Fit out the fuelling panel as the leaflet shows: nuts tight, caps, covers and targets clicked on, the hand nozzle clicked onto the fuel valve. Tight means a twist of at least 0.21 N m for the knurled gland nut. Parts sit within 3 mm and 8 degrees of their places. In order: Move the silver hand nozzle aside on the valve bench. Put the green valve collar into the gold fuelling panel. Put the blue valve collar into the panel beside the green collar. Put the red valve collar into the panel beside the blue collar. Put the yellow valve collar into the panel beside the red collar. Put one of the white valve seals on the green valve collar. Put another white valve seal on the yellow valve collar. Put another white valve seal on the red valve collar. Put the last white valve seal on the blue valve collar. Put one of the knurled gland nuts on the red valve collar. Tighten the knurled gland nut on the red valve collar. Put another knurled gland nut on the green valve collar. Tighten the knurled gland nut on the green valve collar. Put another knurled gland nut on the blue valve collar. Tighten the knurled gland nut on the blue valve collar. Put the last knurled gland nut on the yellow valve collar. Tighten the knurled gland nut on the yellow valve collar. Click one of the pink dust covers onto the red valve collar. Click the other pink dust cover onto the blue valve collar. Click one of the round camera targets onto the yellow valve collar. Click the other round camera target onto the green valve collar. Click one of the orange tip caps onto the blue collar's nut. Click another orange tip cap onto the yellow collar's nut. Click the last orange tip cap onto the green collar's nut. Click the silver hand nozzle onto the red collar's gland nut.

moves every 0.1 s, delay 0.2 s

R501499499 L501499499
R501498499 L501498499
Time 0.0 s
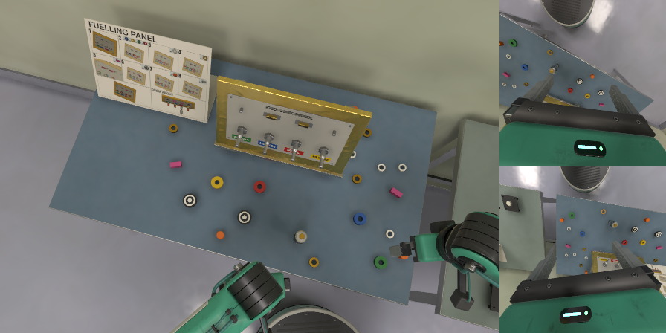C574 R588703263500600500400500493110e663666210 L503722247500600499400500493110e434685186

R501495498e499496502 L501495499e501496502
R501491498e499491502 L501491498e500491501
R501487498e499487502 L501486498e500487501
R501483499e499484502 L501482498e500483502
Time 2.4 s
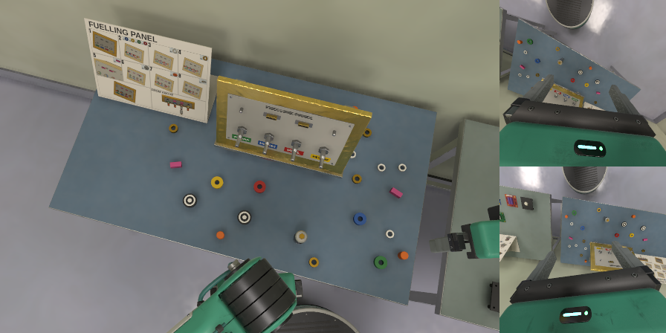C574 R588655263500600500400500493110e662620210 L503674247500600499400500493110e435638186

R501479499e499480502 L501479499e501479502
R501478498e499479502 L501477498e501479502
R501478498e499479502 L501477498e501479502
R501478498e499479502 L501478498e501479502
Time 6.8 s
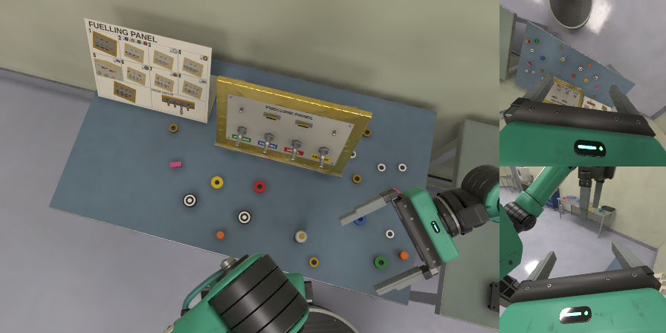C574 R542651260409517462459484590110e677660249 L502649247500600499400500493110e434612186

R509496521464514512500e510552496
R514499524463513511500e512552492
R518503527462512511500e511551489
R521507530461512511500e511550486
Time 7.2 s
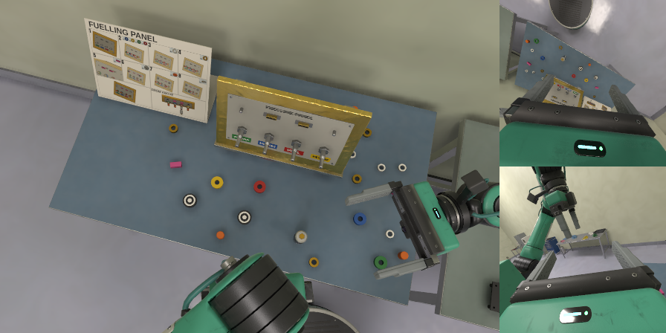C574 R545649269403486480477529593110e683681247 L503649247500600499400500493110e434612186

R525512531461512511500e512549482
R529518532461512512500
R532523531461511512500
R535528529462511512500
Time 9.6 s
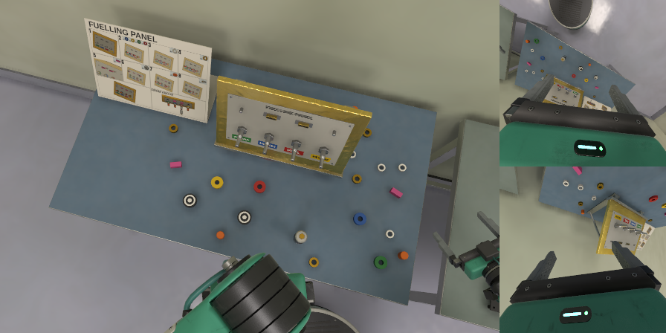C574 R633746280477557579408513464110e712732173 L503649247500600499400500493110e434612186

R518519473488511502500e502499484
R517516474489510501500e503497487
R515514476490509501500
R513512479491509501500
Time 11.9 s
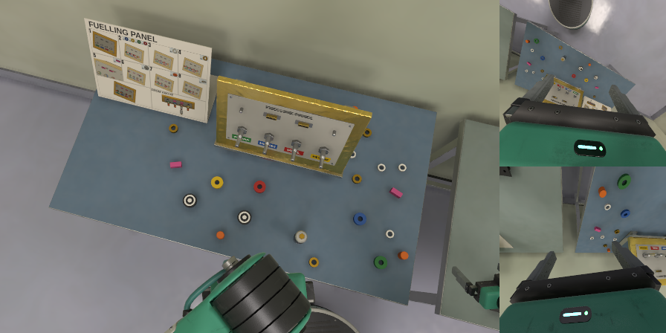C574 R649761256497582557400500493110e716727159 L503649247500600499400499493110e434612186

B516525528
B523536539
L490502502 B528545548
B531551555
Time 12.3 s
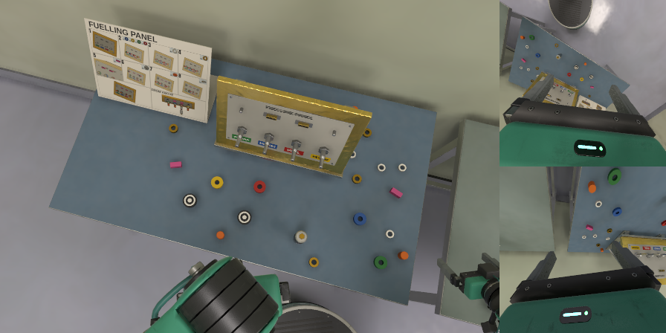C574 R631761267492582557401500486110e703727176 L486649247499600499401499486110e421612181

B531554558
B531553557
B530549553
B527543548
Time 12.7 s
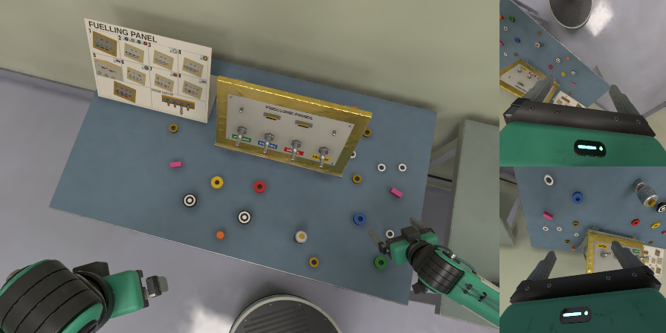C574 R583761287483582554405501470110e672727208 L444650244500600499405500469110e393612167

B521536539
R503500500 B515525527
R504500499500500501500 B508513514
hold
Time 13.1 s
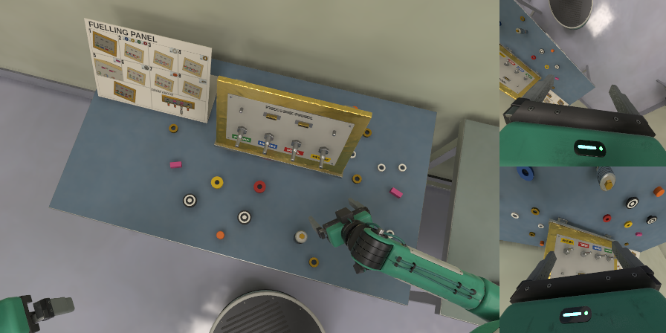C574 R549761296477582552409501459110e648726228 L415650236500600499409500458110e375612154

hold
hold
hold
hold
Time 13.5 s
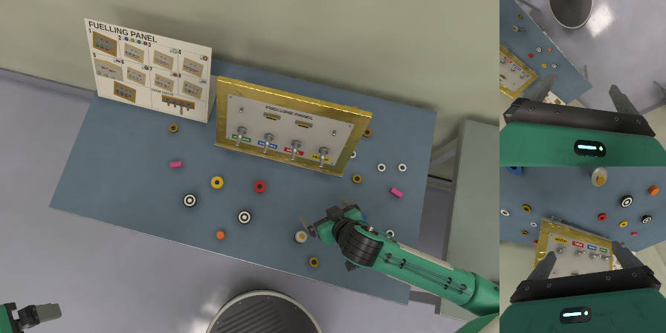C574 R550761296476582552409500458110e646726229 L417649235499600499409499458110e374612153

hold
hold
hold
hold
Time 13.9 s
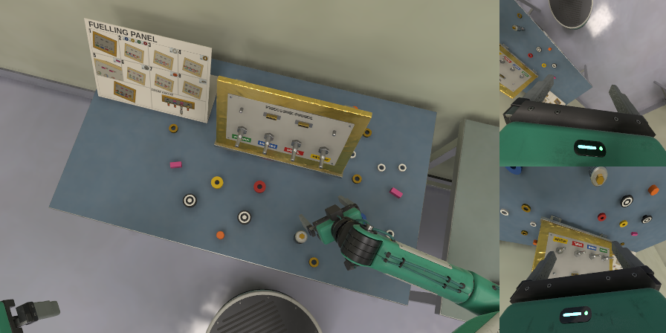C574 R548761296476582552409500458110e646727229 L415650235500600499409500458110e374612153

hold
R500502499 L500502499
R499508499e499509501 L498508499e500508502
R499515499e499517501 L499516499e500517501
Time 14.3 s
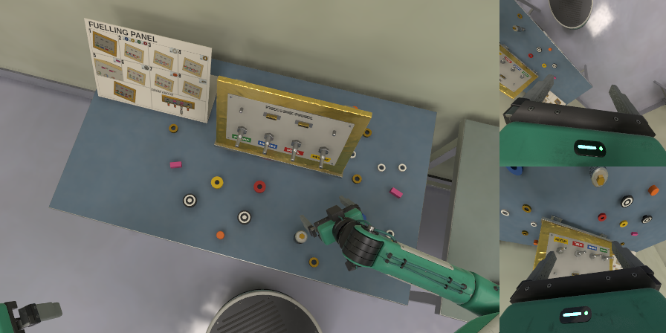C574 R549762296476582552409500458110e646727229 L416650235500600499409499458110e374612154

R500521499e499523500 L500522498e500522501
R501524499e499523499 L501525498e499523501
R501524499e499523499 L501524498e499523501
R500522499e499523500 L500522498e499522502
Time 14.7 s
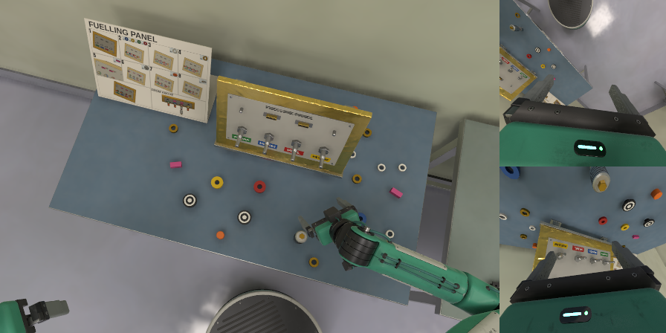C574 R549770296476582552409500458110e646735229 L416659235500600499409499458110e373620153

R500519499e499521501 L500519498e500520501
R500519499e500520501 L500518499e501520501
R500519498e500521501 L500519499e501520501
R501519498e499521501 L500519498e501521501
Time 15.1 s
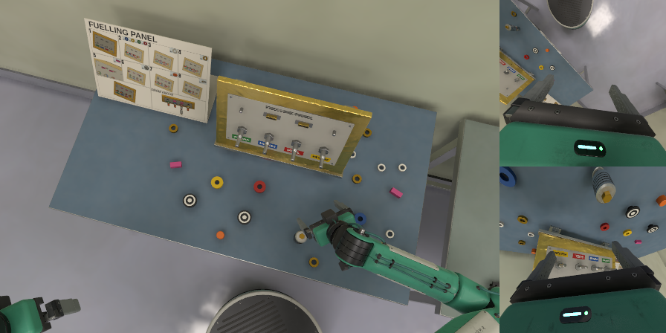C574 R549780296476582552409500458110e646744229 L416668235500600499409500458110e373629154

R501514499e500520503 L500515498e502519501
R500507499e500512504 Le502512501
R500501499e499504503
hold
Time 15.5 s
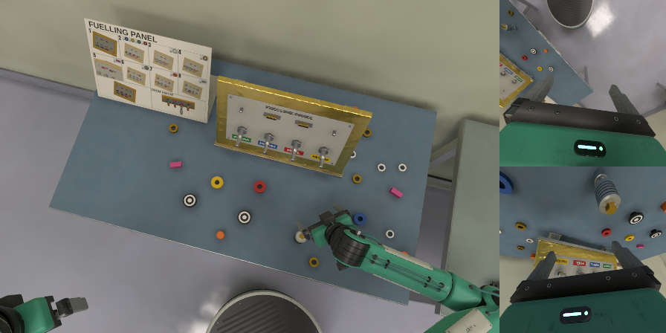C574 R549786296476582552409500458110e646752229 L415674235500600499409500458110e374637153

hold
L500501498
hold
R501500499497498499500
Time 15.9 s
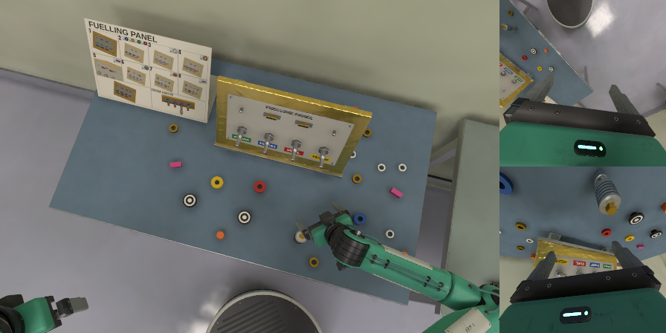C574 R549786296476582552409500458110e646751229 L416674235500600499409499458110e374637153

R503502498493495497500
R501503495489492496500
R496503490486490495473
R488500484485490493500
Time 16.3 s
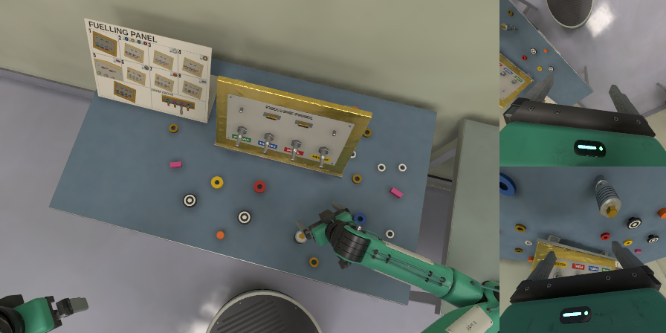C574 R549787295476587542412499452110e647748234 L416674235500600499409499458110e374637153

R480497479486490491460
R478496476487490490473
R482497476487490489500
R488500478488491488500
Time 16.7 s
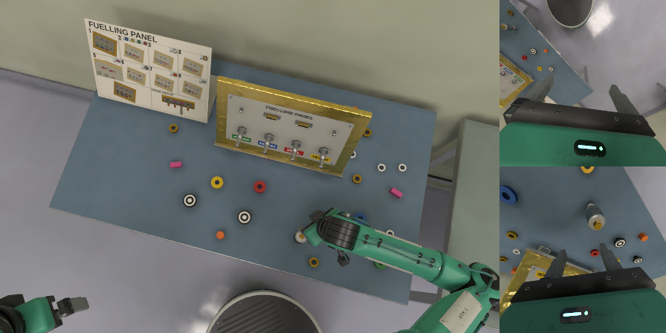C574 R542787288482596520420498440056e637753246 L416674235500600499409499458110e374637154

R494504480488492487500e474504528
R498511486491494490500e487493523
R500518493494497495500e497490514
R501515496497499498500e500494505
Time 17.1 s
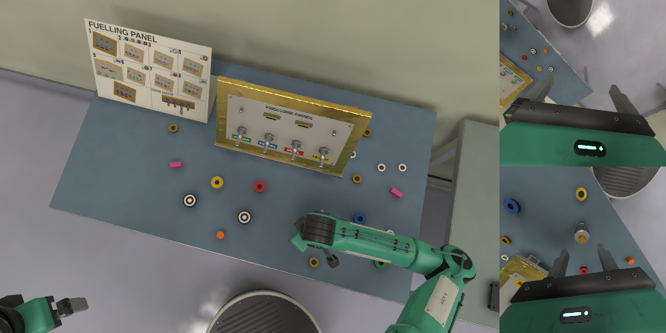C574 R538789280498600503428500431056e627755256 L415674235500600499409499458110e374637153

R501506498
hold
hold
hold
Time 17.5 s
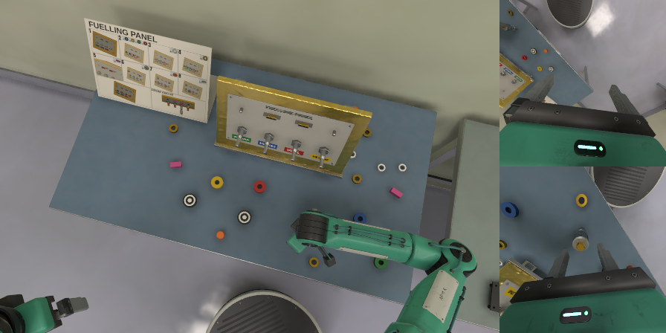C574 R538793279500600500428500430056e628754258 L416674235500600499409499458110e374637153

hold
R501506500
R502514501
R503517501500499500500
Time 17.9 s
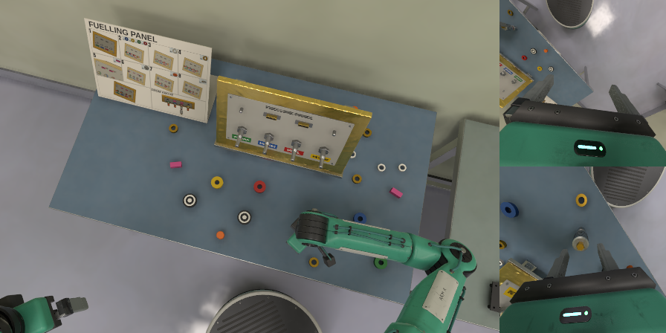C574 R538794279500600500428500430056e628754257 L415674235500600499409500458110e374637153

R503518501
R502526501
R501533499
R500529498
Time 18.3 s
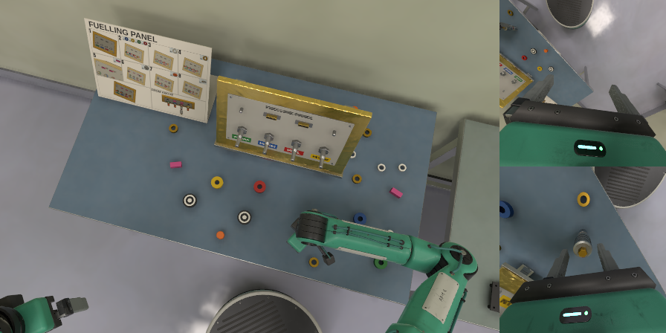C574 R539803280500600500429500430056e629755255 L416674235500600499409500458110e374637153

R500520499
R500510499
hold
hold
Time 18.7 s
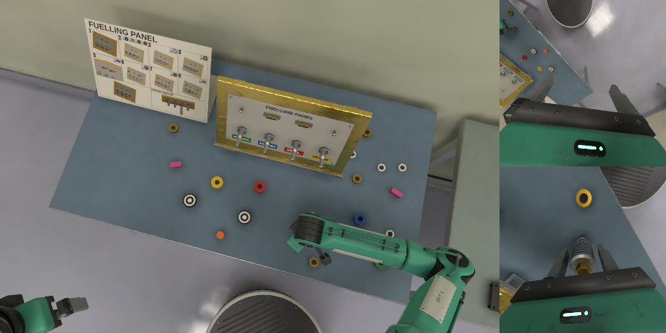C574 R539813280500600500429500430056e628758252 L415674235500600499409500458110e374637153

R500499499500500500460
R500499499500500500460
R500499499500500500460
R500499499501500500490
R500499499501500500490
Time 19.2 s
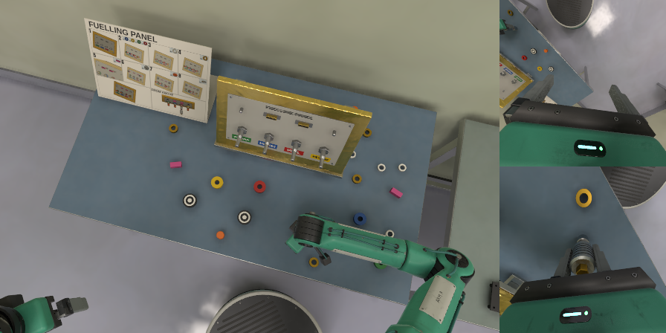C574 R539813280500600499429500430037e628758252 L415674235500600499409500458110e374637153

R500499499500500500490
hold
hold
hold
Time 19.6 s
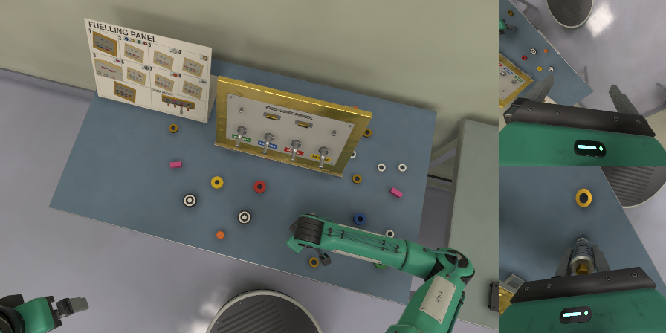C574 R539813280500600500429500430037e628758252 L416674235500600499409500458110e374637153

hold
R501485499500499500500
R505471498500497500500
R521472495500492500500
R539481490500486500500
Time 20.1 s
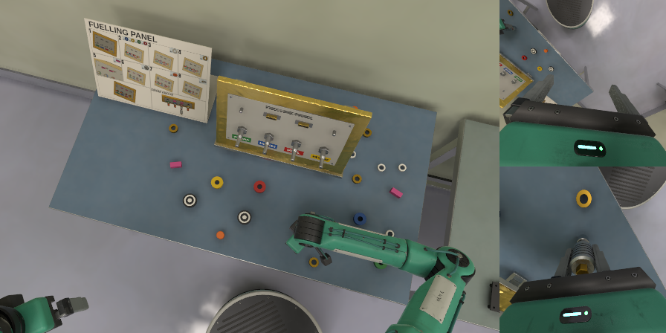C574 R540807280500600500430500428037e629756254 L415674235500600499409500458110e374637153

R550488487500483500500
R553492486500483500500
R553494486499483500500
R552495487499483500500
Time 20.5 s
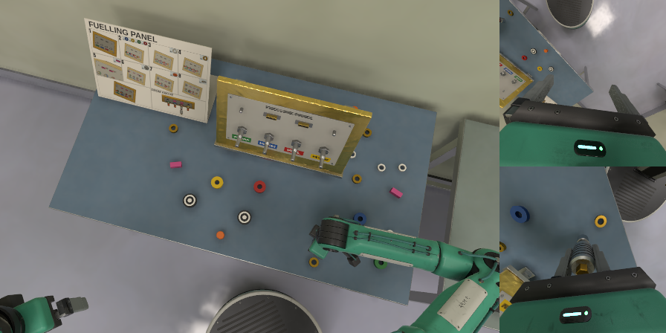C574 R559802275500600500448500414037e647732249 L416674235500600499409499458110e374637153

R547500488500484500500
R541507489500486500500
R526516492500491500500
R510521496
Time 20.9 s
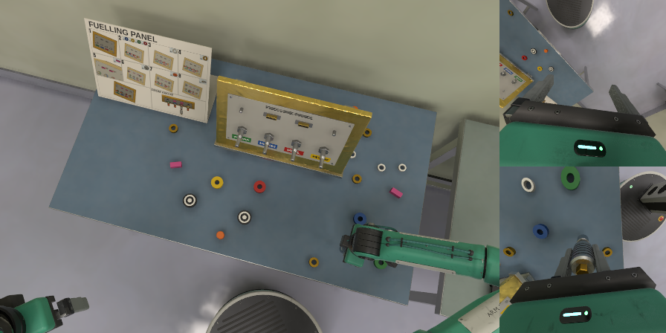C574 R579803270500600500470500404037e654699247 L416674235500600499409499458110e374637153

R501520498500499500500
R500514499
R499509499
R499505499
